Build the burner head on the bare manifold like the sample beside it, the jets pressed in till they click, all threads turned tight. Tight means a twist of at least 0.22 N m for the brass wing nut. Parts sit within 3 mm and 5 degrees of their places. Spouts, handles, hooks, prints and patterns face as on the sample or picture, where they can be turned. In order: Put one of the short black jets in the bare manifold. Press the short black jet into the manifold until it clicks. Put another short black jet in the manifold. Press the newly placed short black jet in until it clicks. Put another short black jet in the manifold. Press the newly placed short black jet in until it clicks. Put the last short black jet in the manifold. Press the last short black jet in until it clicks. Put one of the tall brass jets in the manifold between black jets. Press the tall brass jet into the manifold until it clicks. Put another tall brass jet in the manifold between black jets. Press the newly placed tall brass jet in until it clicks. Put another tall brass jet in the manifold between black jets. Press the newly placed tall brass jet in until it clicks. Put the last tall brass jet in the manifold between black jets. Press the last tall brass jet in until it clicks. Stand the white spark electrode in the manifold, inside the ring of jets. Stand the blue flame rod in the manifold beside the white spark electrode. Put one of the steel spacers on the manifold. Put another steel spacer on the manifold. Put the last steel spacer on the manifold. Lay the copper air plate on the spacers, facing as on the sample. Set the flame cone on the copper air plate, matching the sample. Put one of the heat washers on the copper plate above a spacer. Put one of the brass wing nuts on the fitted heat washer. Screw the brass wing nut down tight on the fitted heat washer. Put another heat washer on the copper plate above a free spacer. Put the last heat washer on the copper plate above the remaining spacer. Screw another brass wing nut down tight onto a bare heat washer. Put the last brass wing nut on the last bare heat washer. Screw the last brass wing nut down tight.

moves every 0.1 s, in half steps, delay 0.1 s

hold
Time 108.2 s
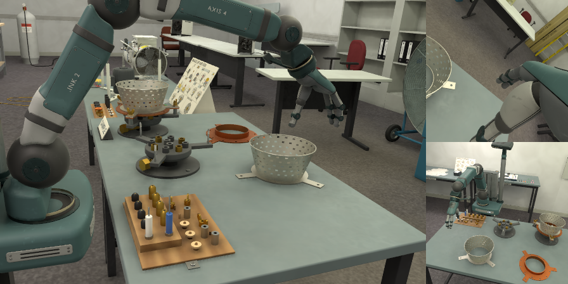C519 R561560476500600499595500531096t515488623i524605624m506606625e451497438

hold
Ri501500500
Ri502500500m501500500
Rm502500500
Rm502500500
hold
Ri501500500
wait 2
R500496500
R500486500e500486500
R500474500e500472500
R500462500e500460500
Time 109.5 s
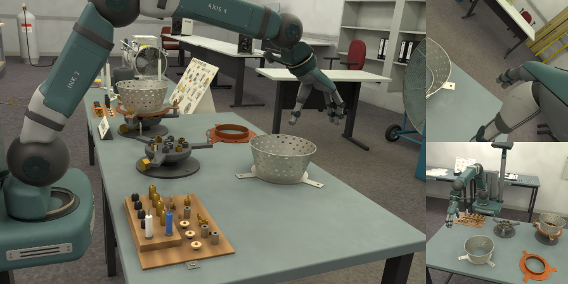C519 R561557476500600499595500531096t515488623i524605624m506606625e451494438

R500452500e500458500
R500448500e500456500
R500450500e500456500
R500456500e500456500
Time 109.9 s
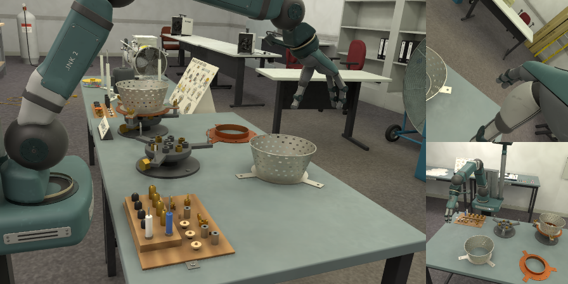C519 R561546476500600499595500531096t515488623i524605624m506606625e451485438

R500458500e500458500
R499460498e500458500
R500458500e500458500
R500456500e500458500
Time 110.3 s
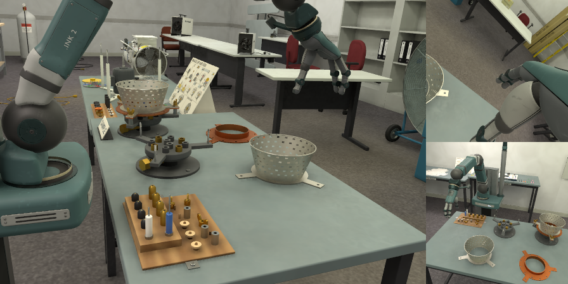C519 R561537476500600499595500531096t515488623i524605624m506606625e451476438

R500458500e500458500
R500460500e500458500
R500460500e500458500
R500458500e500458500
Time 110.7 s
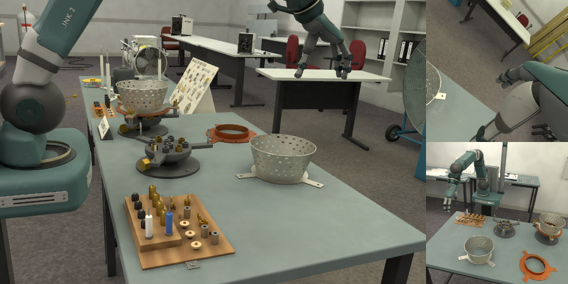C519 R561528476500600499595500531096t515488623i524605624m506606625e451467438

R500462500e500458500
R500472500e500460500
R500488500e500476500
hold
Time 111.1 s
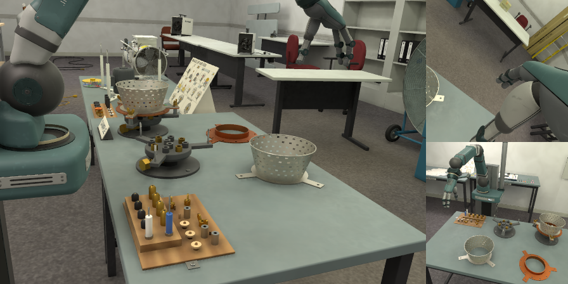C519 R561522476500600499595500531096t515488623i524605624m506606625e451459438

hold
hold
hold
hold
B500500496
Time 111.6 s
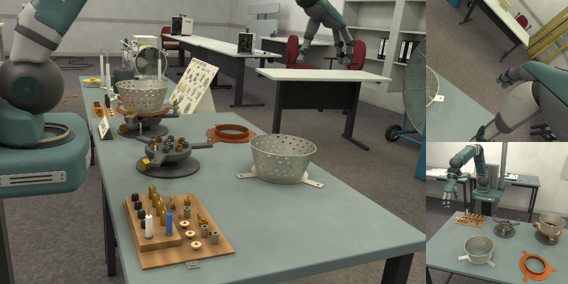C519 R561522476500600499595500531096t515488623i524605624m506606625e451459438

B500500488
B500500477
R500500497 B500500465
R500500497 B500500455
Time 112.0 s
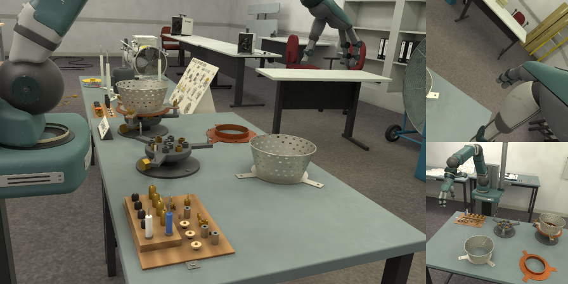C519 R564522466500600499597500525096t515488623i524605624m506606625e452459435

R500498497 B500500446
R500498497 B500500438
B500500432
B500500426
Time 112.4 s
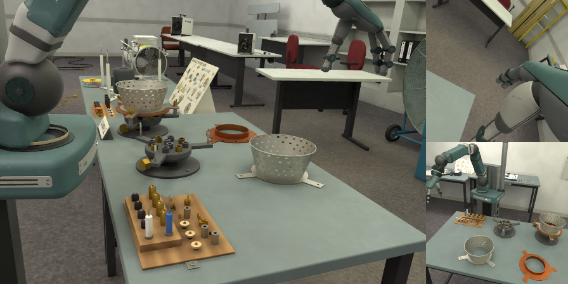C519 R570522435500600499600500507096t515488623i524605624m506606625e453459425

B500500423
R500500497 B500500420
B500500420
B500500420
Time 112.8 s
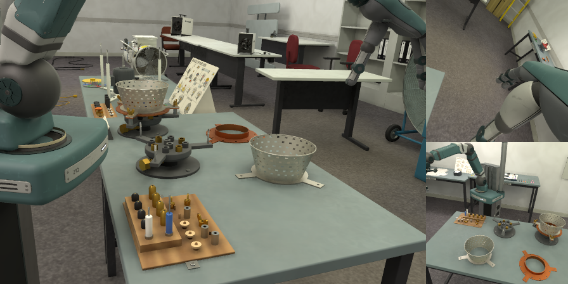C519 R568522395500600499599500483096t515488623i524605624m506606625e453459412

B500500424
B500500428
B500500433
R500500500 B500500440
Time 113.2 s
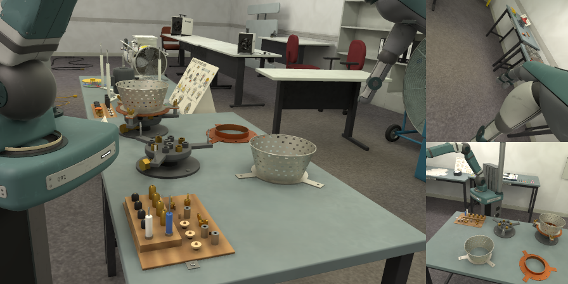C519 R558522359500600499593500462096t515488623i524605624m506606625e449459401

B500500449
R500500503 B500500458
B500500469
B500500480
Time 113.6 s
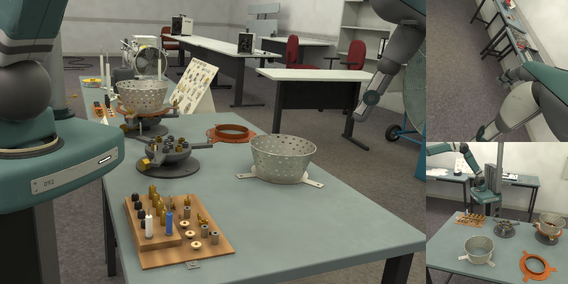C519 R549522339500600499587500451096t515488623i524605624m506606625e446459395

R501498502 B500500491
B496500498
B488500501
B477500501
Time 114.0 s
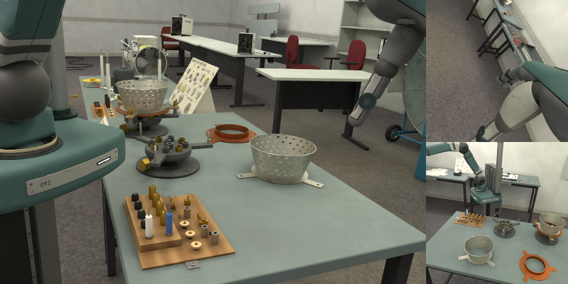C519 R546522338499600499586500449096t515488623i524605624m506606625e444459395

B466500501
R497498502 B457500500
B449500500
B443500500
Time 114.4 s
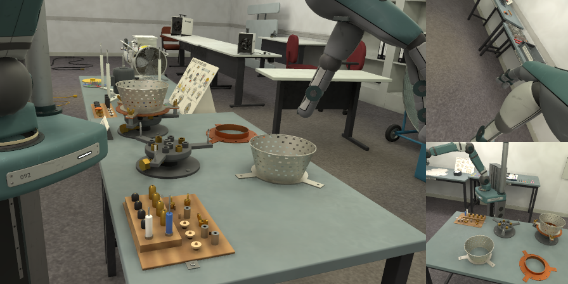C519 R531522347499600499586500449096t515488623i524605624m506606625e429459404

B438500501
B434500501
B431500501
B431500501
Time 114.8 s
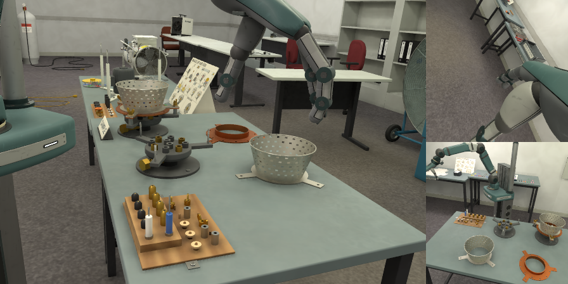C519 R507522361499600499586500449096t515488623i524605624m506606625e405459418

B433500501
B436500500
B441500500
B447500500
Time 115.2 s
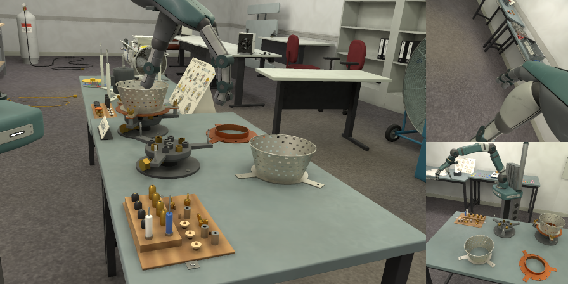C519 R483522375500600499586500450096t515488623i524605624m506606625e381459432

B454500501
B462500501
B472500500
B483500500
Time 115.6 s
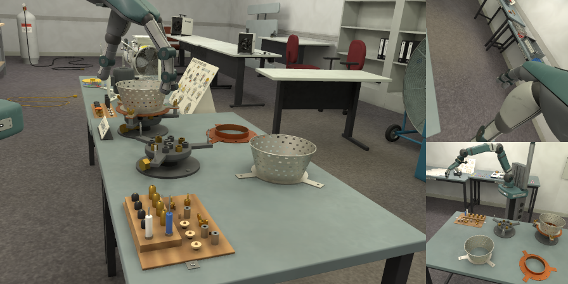C519 R468522384500600499586500450096t515488623i524605624m506606625e366459440

hold
hold
hold
hold
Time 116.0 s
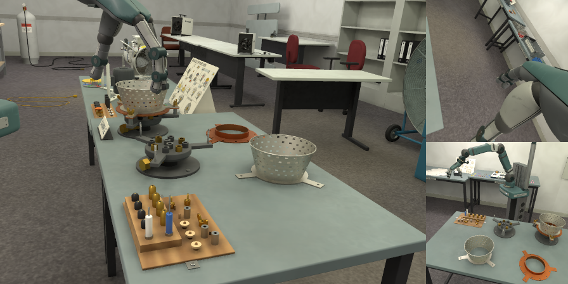C519 R467522384499600499586500450096t515488623i524605624m506606625e365459441

hold
R499516518500498500500t500511501i500485501m500488500
R497534540500496497500
R492552563500494497500t500514501i500488500m500488500
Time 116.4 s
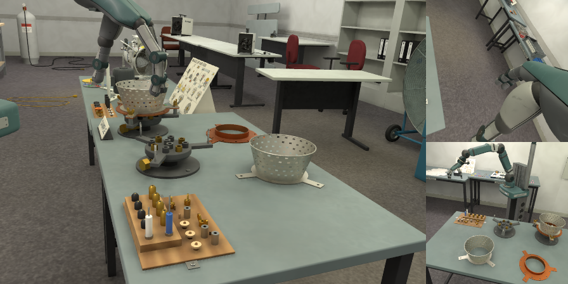C519 R467526388500600499587499451083t515497624i524593626m506597625e364458443

R490562577500492497500t500512500i500489500m500488500
R490572584500490497500t500512500i500488500m500488500
R491572586502488496500t500511500i500488500m500488500
R491572589502488496500t500511500i500489500m500488500
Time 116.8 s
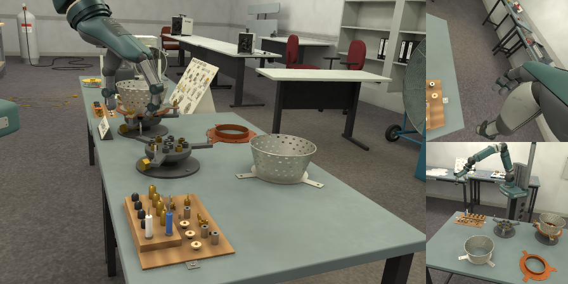C519 R464540405503600500590497457055t515511625i524579626m506583625e360456448

R491572589502488496500t500510500i500495500m500489500
R491574586503488498500t500503500i500496500m500495500
R492578583503488498500t500503500m500497500
R493584575503490498500i500497499m500498499
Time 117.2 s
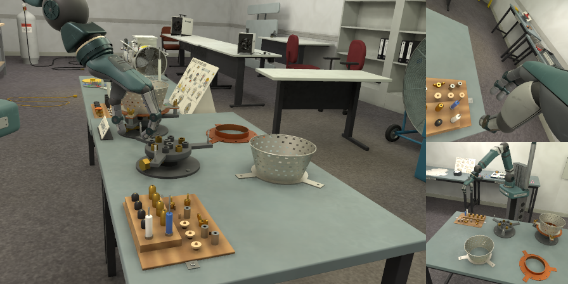C519 R462556423505600501594496465040t515518625i524572626m506573625e362456451

R494590566503490498500t501515497i499492498m500492498
R494596556502492499500t500505499i500498499m500497499
R496602545502492499500t500499500i500503501m500502501
R498604534
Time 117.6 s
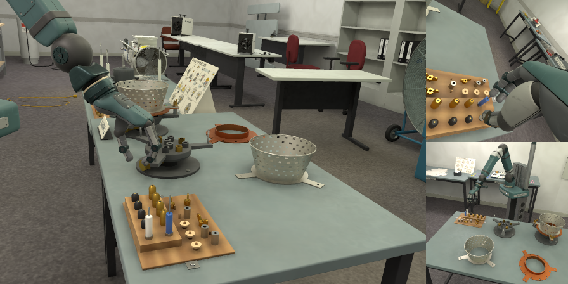C519 R461577435506600503596495471029t515525624i524569625m506569624e372460452

R498604524502496499500
R499586513
R499562506
R500530503
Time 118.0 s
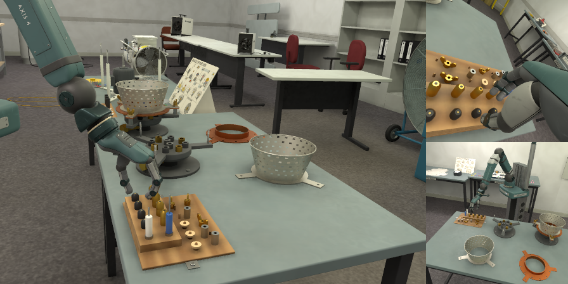C519 R461595438506600503596495473035t515522624i524572626m506572625e384469450

R498508501
hold
R500500500
R502504499t500504500i500495500m500495500
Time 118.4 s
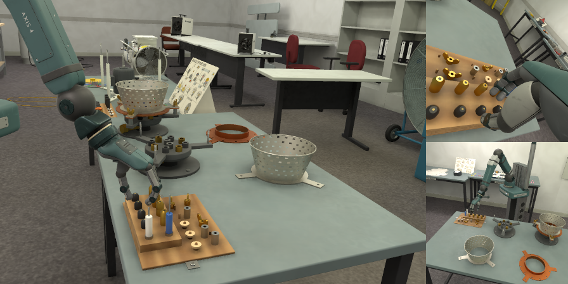C519 R461597438507600504596495473035t515522624i524572626m506572625e385470450

R503520500
R506536501t500504500i500494500m500495500
R506542501t500504500i500494500m500495500
R503536500i500494500m500495500
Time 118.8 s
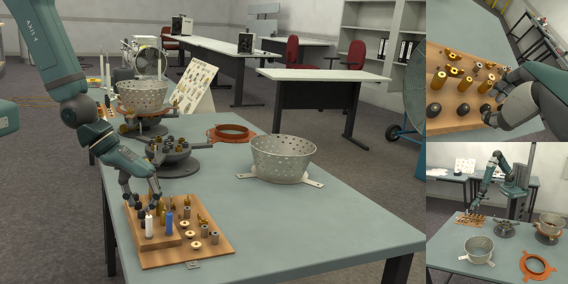C519 R462603438507600504596495473024t515527624i524565626m506566626e390474449

R499520498t500503501i500494500m500495500
R499506498t500503500i500494500m500495500
Rt500504500i500494500m500495500
Rt500505500i500494500m500494500
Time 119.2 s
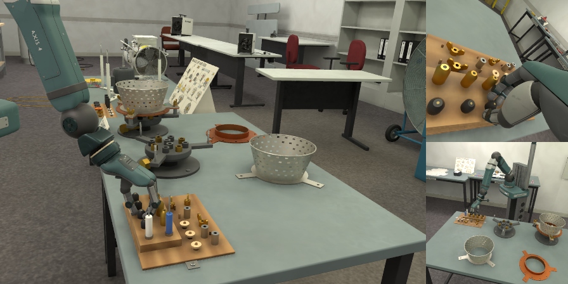C519 R462606438507600504596495473014t516530624i524558626m506560626e391476449

Rt500502500i500498500m500494500
Rt500506498i499496498m500497498
Rt501513496i498493497m500495496
hold
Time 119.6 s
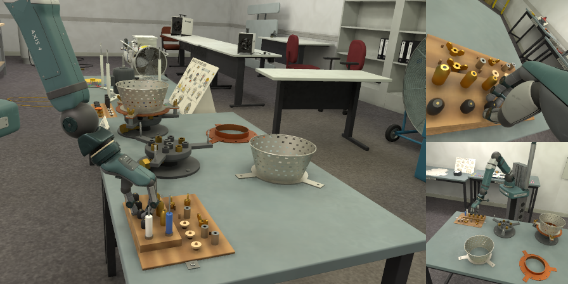C519 R462606438507600504596495473011t516532624i524556626m506558625e391476449

hold
R500496500t501513496
R501476502
R502454506500498500500m500494498
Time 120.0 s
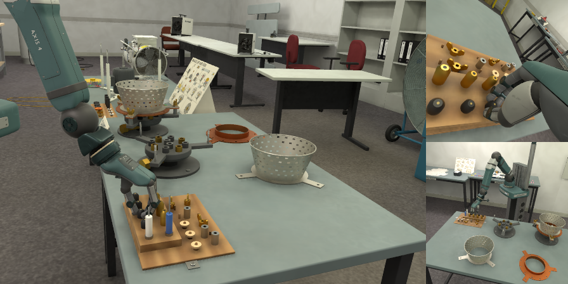C519 R462604438507600504596495473010t516532624i524556626m506558625e390474449

R503438525499494498500t501513496i499493497
R508434548500490500500m499494497
R515444574500484500500t501514496i498492497m499493497
R520458592500480500500t501514495
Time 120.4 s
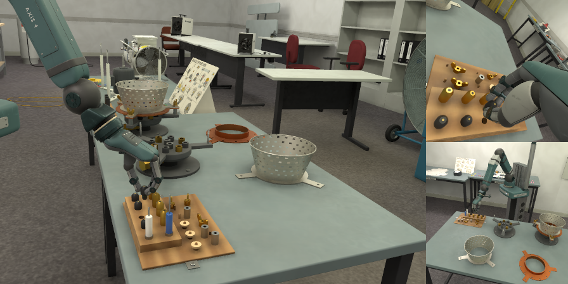C519 R463591448507600504598494480010t516532624i524556625m506558625e382467454

R520472602500478500500
R521480606500478500500t501516495i498492497m500493497
R521488606501478502500t501517494i498491496m500492496
R522492608501478502500
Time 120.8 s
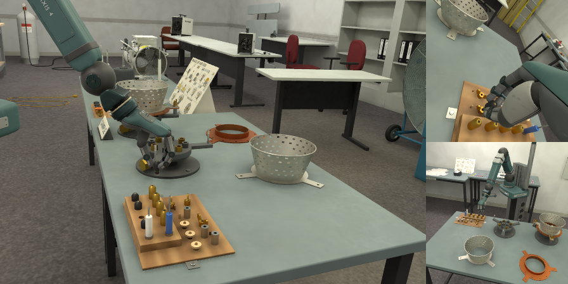C519 R468586469506600505600495497009t516533624i524556625m506558625e382466463

R521496609502480499500i498491497
R521498609502480499500
R521498609500480500500
R521500609500480500500
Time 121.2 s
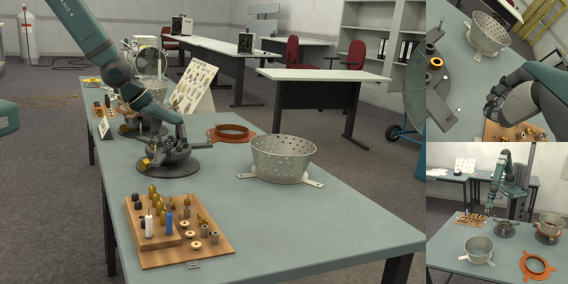C519 R473586492505600505599495512009t516533624i524556626m506558625e384469471

R521498609502482499500
R519498607502482499500
R518498606502482499500
R519500600500484500500
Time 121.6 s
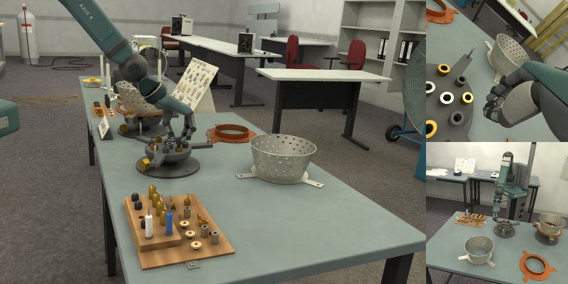C519 R477585514504600506597494525009t516533624i524556626m506558625e388474480

R515500581500488500500
R511498559502492499500
R504498532502496499500
hold
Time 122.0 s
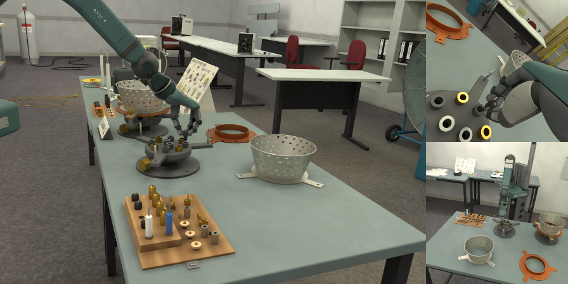C519 R480585527504600507595495532009t516533624i524556626m506558625e390477485

hold
hold
R498504501
R497510502
R498516501
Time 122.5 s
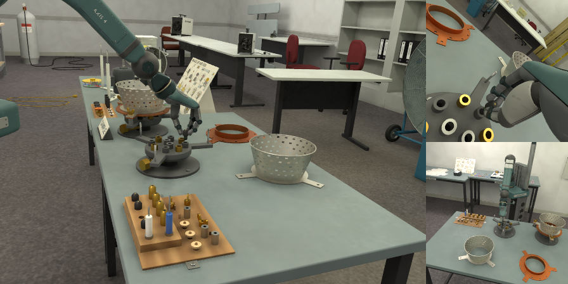C519 R479586527504600507595494532009t516533624i524556626m506558625e390478486

R500520500
R499520498
R499520498
hold
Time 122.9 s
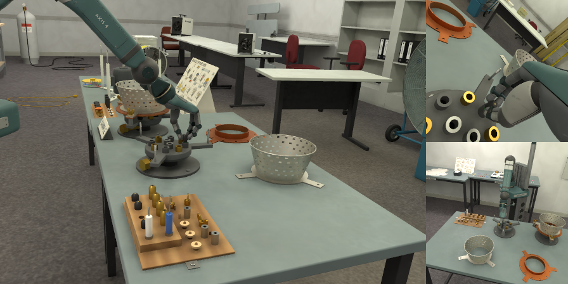C519 R479590527504600507595494532009t516533624i524556626m506558625e392480486

hold
hold
R500504500t501512496i499493497m500494497
Rt500504499i500498499m500498499
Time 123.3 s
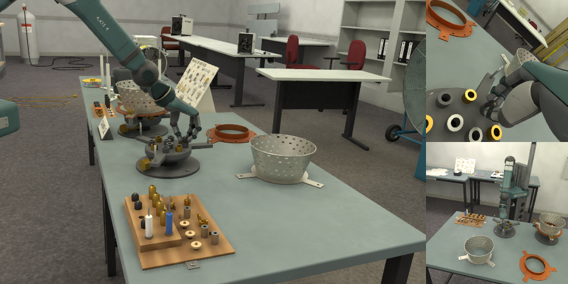C519 R479591527504600507595494532009t515533624i524556625m506558625e392480486

R498502501t500499500i500501500m500501500
R498496501t500497500i500504500m500503500
R501484502t500495500i500505500m500505500
R507472502499498498500t500487500i500517500m500514500
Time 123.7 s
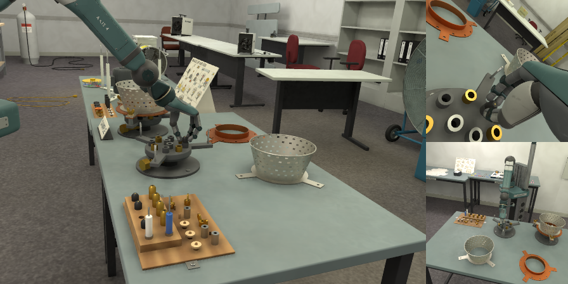C519 R479590528503600507595494532016t515530624i524560625m506562625e391480486

R520468503496494495500t500492500i499513500m500512500
R529476506495492494500m500507500
R529488506495492494500
R521498505496494495500
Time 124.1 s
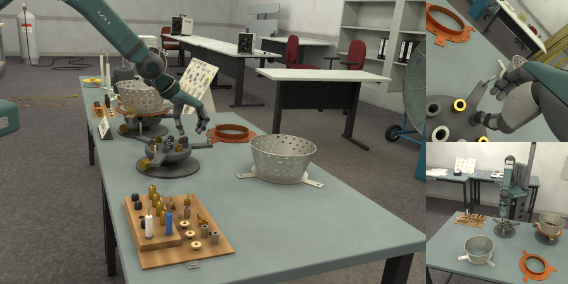C519 R484585529507600504593492537036t515522624i523573625m507573625e392480486

R510512503
R503524500
R500526500
R500530500t500500501
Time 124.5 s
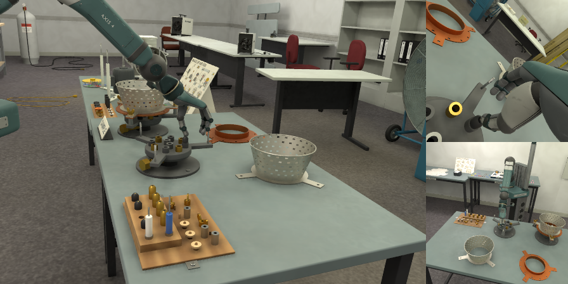C519 R486586529508600504592491538036t515522624i523573625m507573625e393482487

R500530500
hold
R502530499
hold
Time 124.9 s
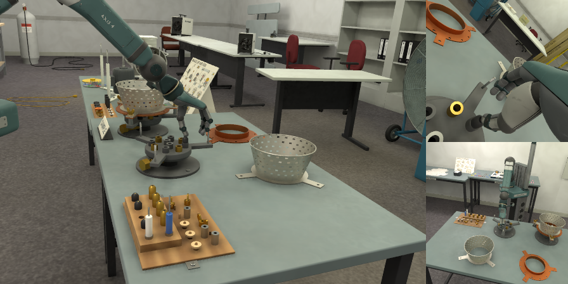C519 R486587529507600503592492538036t514522624i523573625m507573625e393482487

R502526499t502499502
R500506497
R500486493
R490468473502504496500
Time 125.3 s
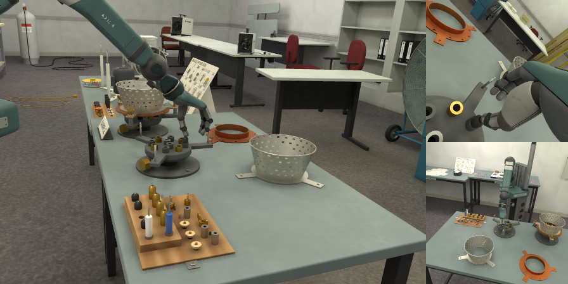C519 R486586529507600503592493538036t515522625i523573625m507573625e392481486

R476456448503510498500t500499500
R466468423503514500500t500500499i501499500
R461486407502518503500t499500499
R456500400504520502500
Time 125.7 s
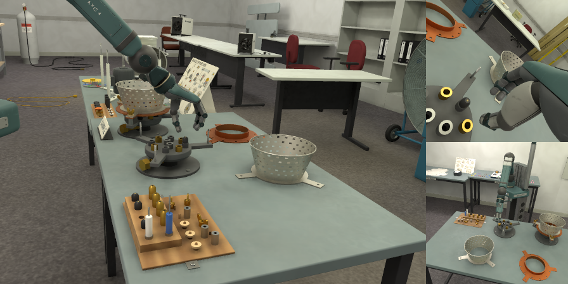C519 R479579514507600505595492529036t516521625i524572625m507573625e386472479

R454506397504522502500
R455512399502522503500
R457516398502522503500
R457520398502524503500
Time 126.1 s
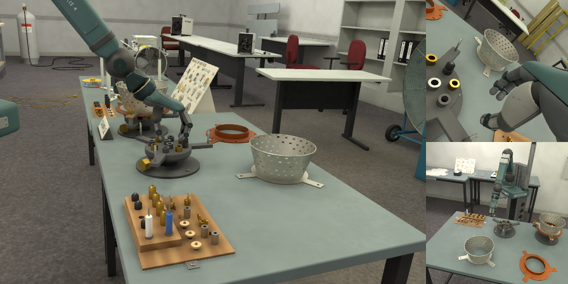C519 R469582493507600507599492513036t515521625i524572625m507573625e380466471

R457520398502524503500
R457524398502524503500
R456528400504526502500
R459536404504526502500
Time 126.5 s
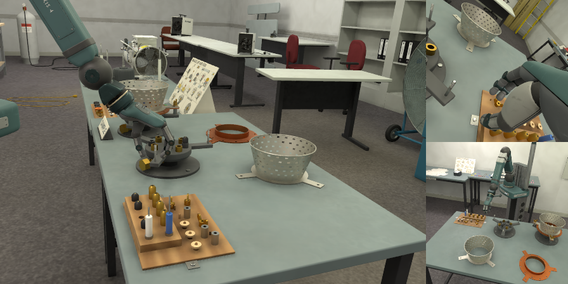C519 R460587472507599509600494494036t515521625i524572625m507573625e378464463

R462544411501524502500
R474546435501516502500
R484542462500510500500
R493526480
